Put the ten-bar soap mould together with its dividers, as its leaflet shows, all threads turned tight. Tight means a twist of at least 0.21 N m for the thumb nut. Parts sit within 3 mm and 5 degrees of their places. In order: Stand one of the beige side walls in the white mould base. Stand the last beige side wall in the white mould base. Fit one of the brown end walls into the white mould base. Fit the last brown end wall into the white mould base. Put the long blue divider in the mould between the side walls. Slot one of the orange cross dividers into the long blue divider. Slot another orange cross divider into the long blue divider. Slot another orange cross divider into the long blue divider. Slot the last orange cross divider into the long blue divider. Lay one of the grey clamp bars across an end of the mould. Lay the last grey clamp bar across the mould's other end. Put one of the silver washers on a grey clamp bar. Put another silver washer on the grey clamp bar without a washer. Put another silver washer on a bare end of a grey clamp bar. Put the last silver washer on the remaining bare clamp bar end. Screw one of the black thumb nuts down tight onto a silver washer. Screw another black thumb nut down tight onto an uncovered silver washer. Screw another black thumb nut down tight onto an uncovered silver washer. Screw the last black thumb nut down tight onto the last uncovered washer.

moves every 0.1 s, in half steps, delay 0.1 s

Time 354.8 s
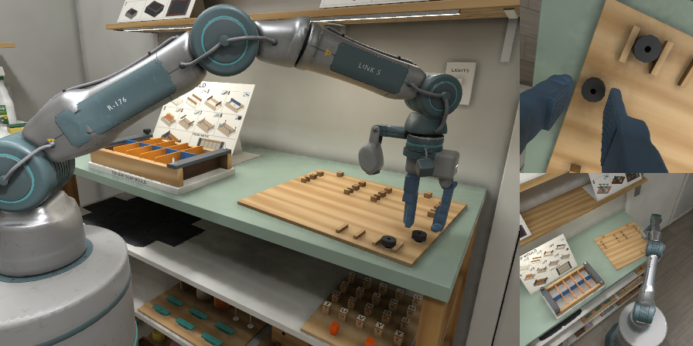C517 R578578417500600500419500559036e485492409

R498534497
R496524498500500500464
hold
R497500500
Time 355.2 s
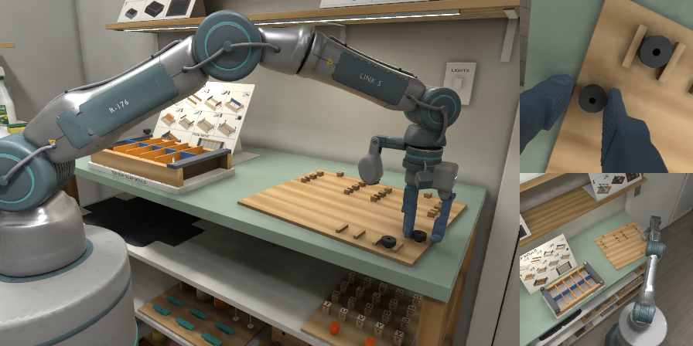C517 R578584417500600500419500559032e486494409

hold
R497494500
R497474500
R491454502502498499500
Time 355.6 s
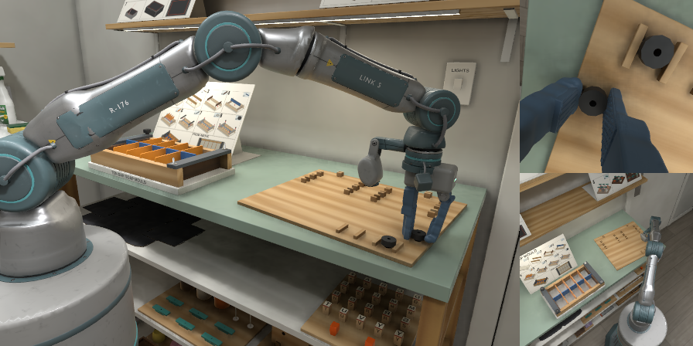C517 R578584417500600500419500559026e486494409

R468446514502480499500
R437454529500460500500
R409466544498442501500
R394474551498432501500
